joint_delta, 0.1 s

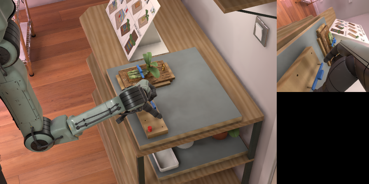R joints 28 0 115 42 -87 -103, 547 -92 80, 54 -18 -82, 33 94 1, 64, tips 20 0 149, 19 112 150, 8 52 90, -14 48 80. Torso joints 744. Base. Camera -203 -1039 1372, 41 57 -71, 79 -62 -4

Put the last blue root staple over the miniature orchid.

R500496490500511490501i500500500m500500500r500500500 B500500500
